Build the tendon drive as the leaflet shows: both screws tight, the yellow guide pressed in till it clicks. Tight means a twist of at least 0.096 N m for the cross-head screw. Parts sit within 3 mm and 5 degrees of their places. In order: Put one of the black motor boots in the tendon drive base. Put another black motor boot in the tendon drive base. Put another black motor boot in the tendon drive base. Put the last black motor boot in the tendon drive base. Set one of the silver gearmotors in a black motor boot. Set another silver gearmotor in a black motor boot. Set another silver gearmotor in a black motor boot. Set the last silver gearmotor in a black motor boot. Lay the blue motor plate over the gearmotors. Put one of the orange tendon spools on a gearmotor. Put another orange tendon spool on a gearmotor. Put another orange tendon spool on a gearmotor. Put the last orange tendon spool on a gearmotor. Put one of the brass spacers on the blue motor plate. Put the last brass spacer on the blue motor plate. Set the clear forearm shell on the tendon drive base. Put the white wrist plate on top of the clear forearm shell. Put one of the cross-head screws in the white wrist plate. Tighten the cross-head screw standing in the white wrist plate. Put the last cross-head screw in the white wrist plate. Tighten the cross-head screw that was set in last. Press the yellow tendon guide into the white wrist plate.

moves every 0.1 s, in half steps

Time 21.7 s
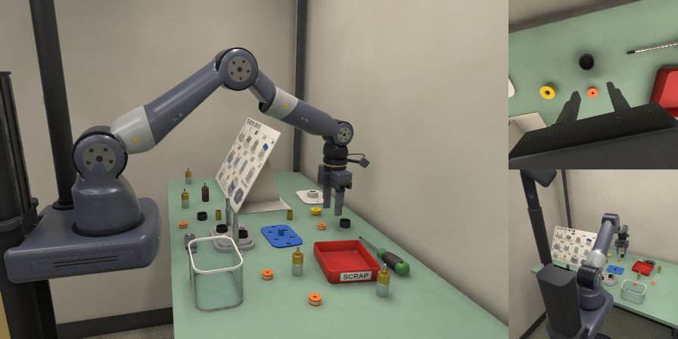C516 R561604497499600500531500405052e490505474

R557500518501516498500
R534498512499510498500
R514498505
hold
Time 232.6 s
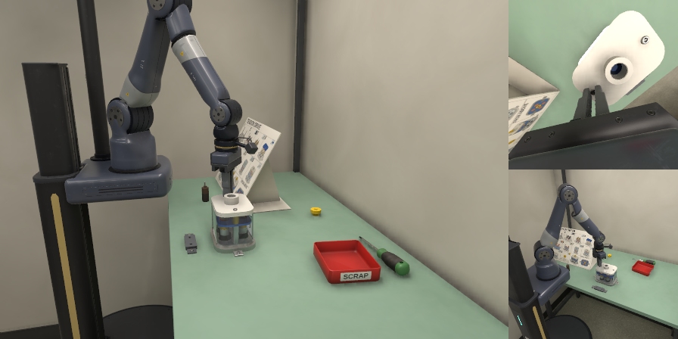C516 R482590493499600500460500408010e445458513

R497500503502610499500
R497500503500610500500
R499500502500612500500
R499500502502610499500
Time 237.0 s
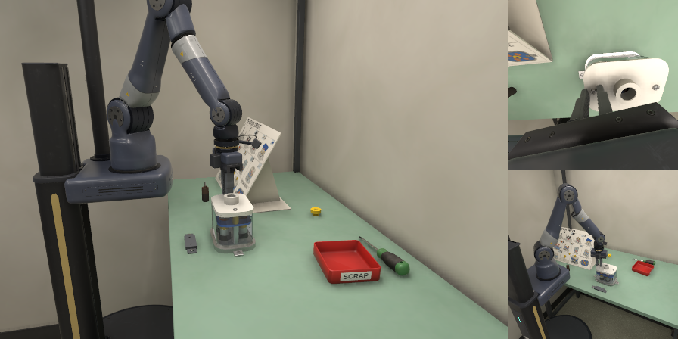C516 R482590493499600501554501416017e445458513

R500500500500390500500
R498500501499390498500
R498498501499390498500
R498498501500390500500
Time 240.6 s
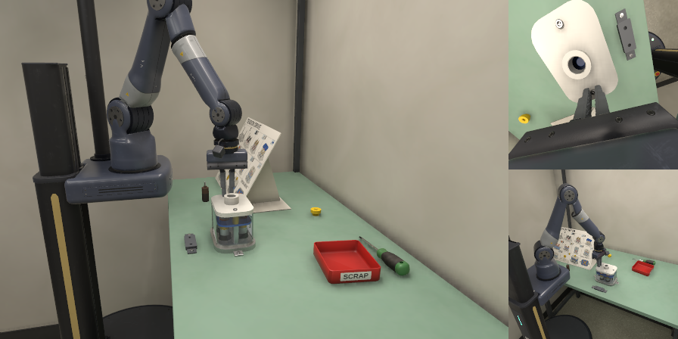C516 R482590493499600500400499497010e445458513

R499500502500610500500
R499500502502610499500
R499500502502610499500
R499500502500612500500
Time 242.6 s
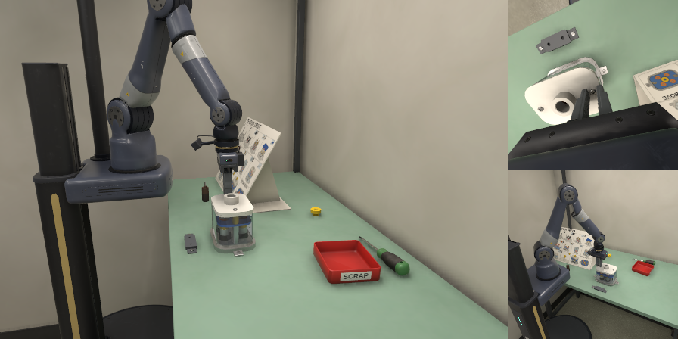C516 R482590493499600500472499596016e445458513

R498500501500390500500
R500500500500390500500
R500500500500390500500
R498500501500390500500
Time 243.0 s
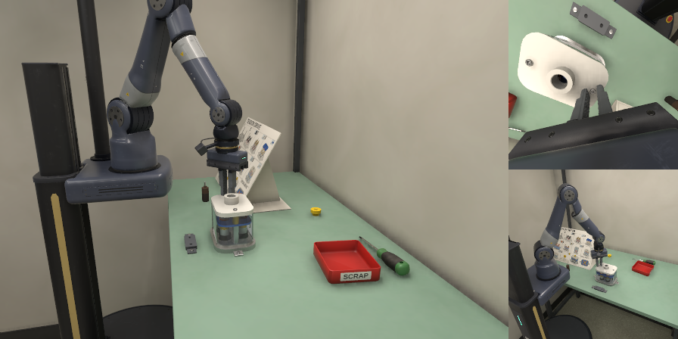C516 R482590493499600500410499544016e445458513

R498500501500392500500
R499500498500394500500
R499500498500392500500
R499500498500392500500
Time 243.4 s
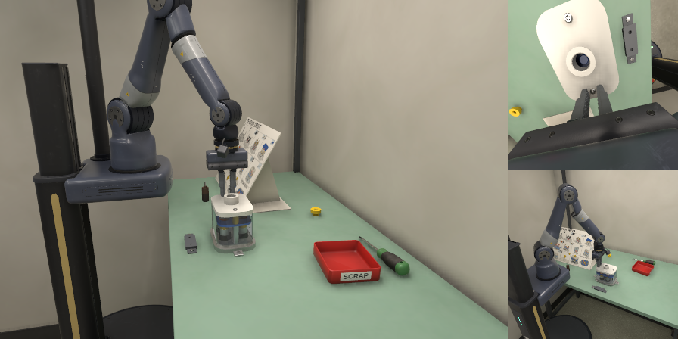C516 R482590493499600500406500465016e445458513

R500500500500392500500
R500500500500392500500
R498500501500392500500
R498500501500390500500
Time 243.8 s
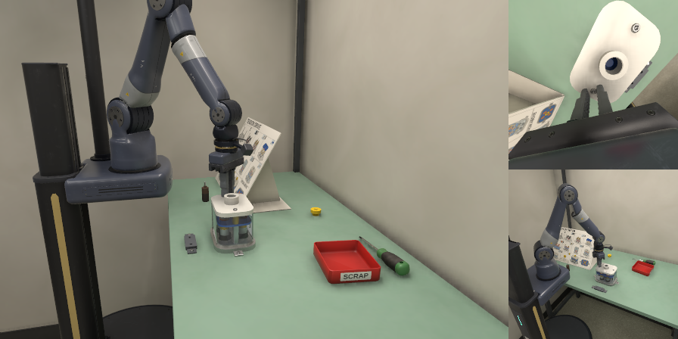C516 R482590493499600501461500408016e445458513

R500500500500392500500
R500500500500392500500
R500500500500392500500
R500500500500392500500
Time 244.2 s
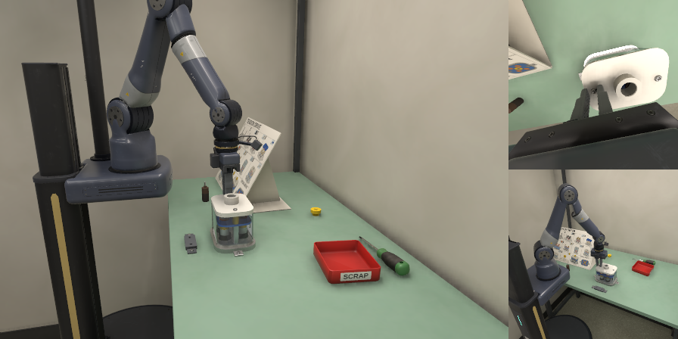C516 R482590493499600501540501408017e445458513

R500500500499392498500
R500500500500390500500
R498500501500390500500
R498500501500390500500
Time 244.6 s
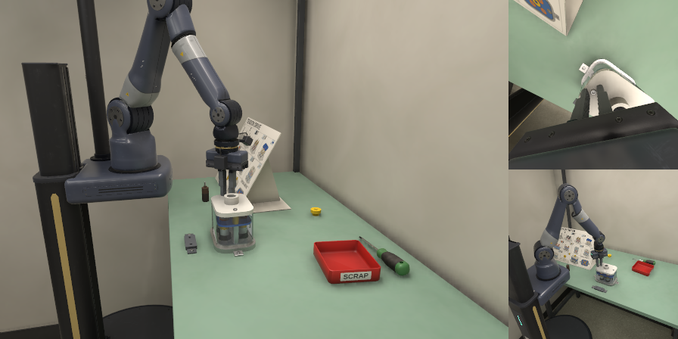C516 R482590493499600501594501467017e445458513

R498500501500418500500
R500500500500460500500
hold
hold
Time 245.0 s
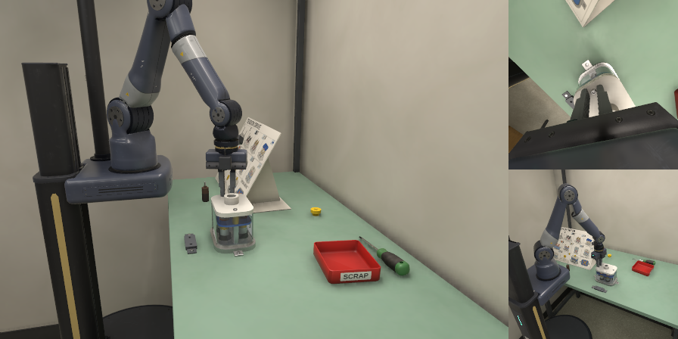C516 R482590493499600500600501495017e445458513

R500500500500500500483
hold
hold
hold
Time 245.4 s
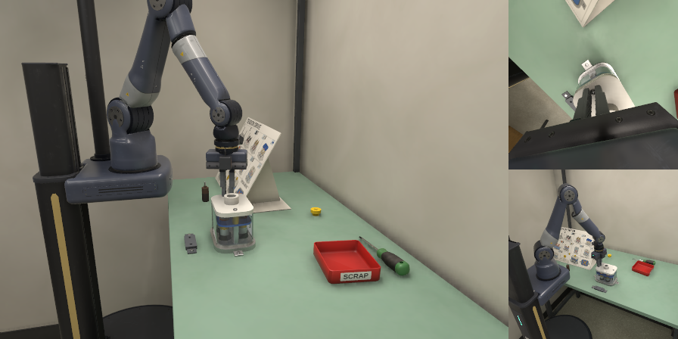C516 R482590493499600500600501495010e445458513

R498500501500526500500
R498500501500568500500
R498500501500598500500
R498500501500608500500
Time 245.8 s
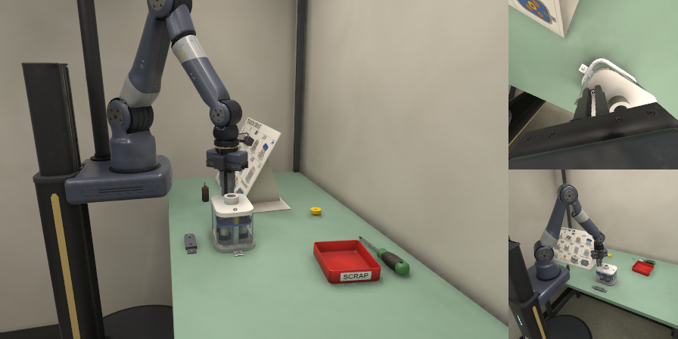C516 R482590493499600500583501444010e445458513

R498500501500608500500
R499500502500608500500
R499500502500610500500
R499500502500608500500
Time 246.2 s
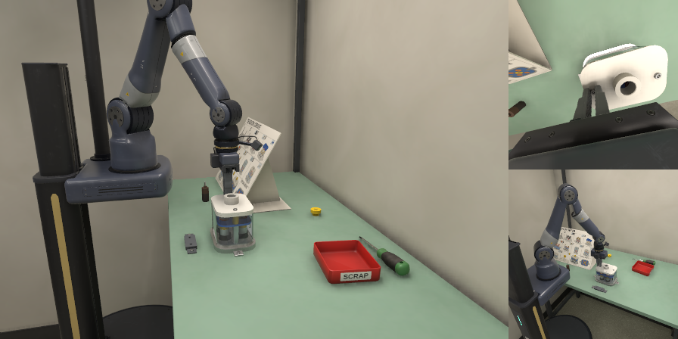C516 R482590493499600500516500401010e445458513

R498500501500608500500
R498500501500608500500
R499500502500610500500
R499500502500610500500
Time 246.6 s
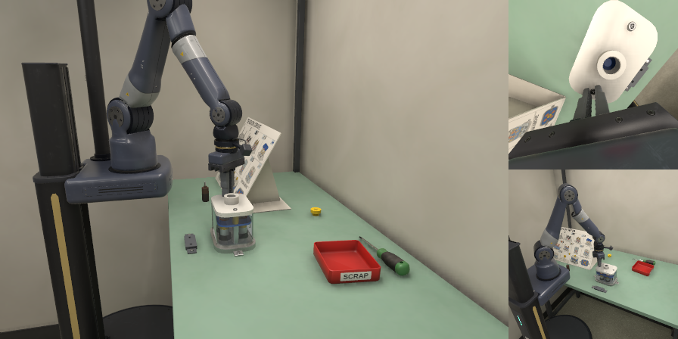C516 R482590493499600500439499421010e445458513

R499500502502608499500
R498500501502610499500
R500500500500610500500
R500500500500610500500
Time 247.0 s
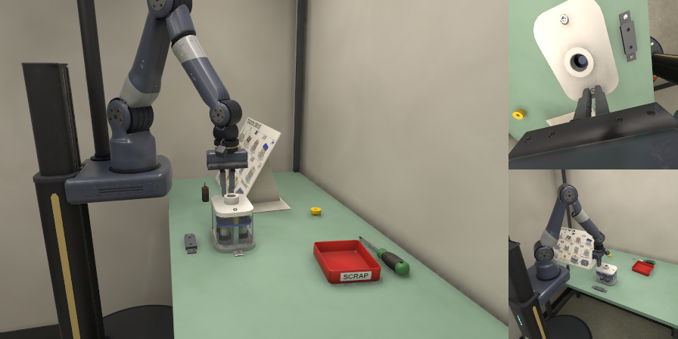C516 R482590494499600501401499490010e445458513

R498500501500608500500
R498500499500608500500
R498500499500610500500
R498500501500612500500
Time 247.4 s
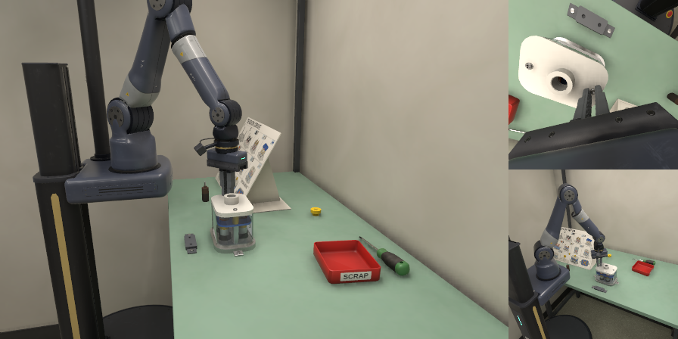C516 R482590493500600501425499566010e445458513

R498500501500610500500
R498500501501608502500
R498500501501608502500
R499500502500610500500
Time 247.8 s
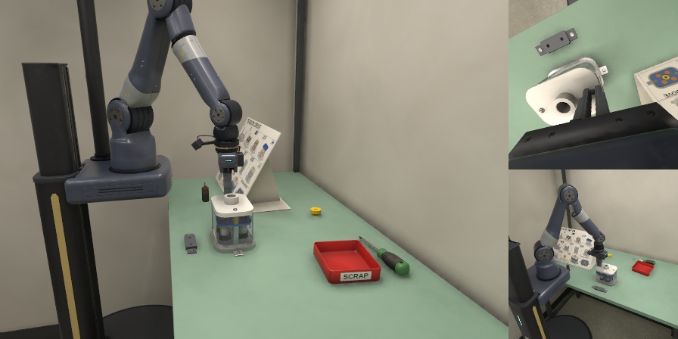C516 R482590493499600500495499600010e445458513

R499500502500586500500
R499500502500542500500
R499500502500512500500
hold
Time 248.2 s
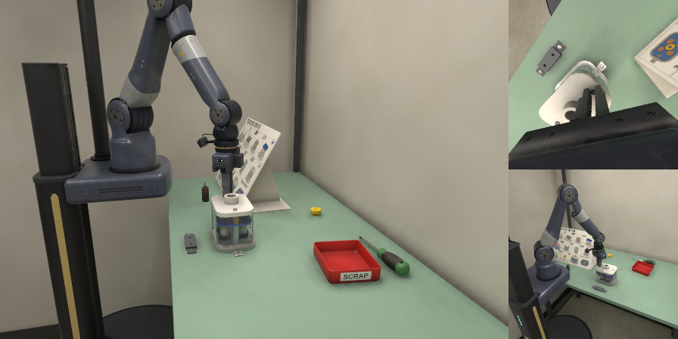C516 R482590493499600500525500597010e445458513

hold
R499500502500500500510
R499500502500500500508
R500500500
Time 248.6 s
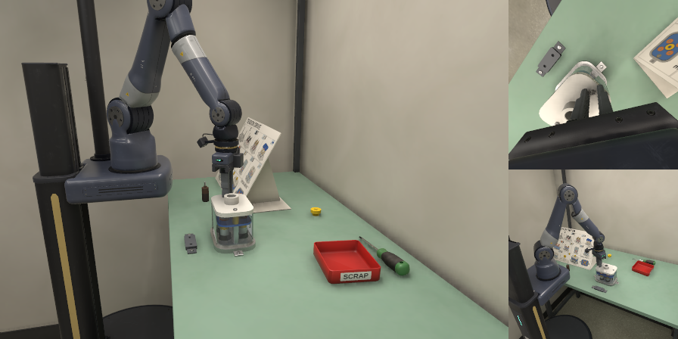C516 R482590493499600500525500597017e445458513

hold
R502488499500488500500
R506464500500470500500
R523458502500448500500
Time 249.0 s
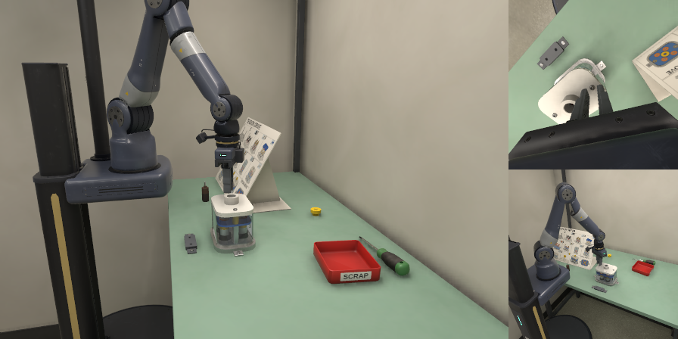C516 R483585493499600500510500600018e442457515

R551474503500424500500
R575498503500410500536
R591518507500404500500
R596528511500404500500
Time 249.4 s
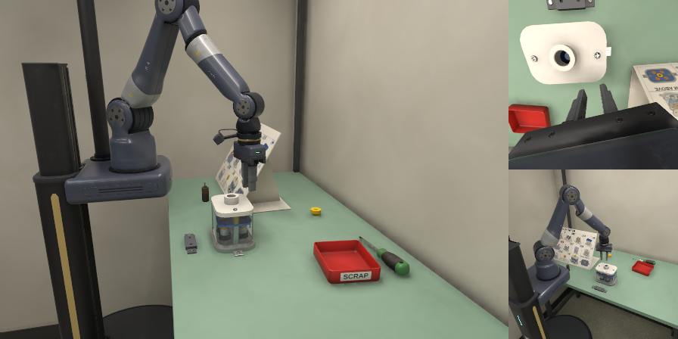C516 R500586495499600500445499583032e449460515

R598530519499404498500
R594530525499406498500
R589530532499406498500
R587530539500404500500
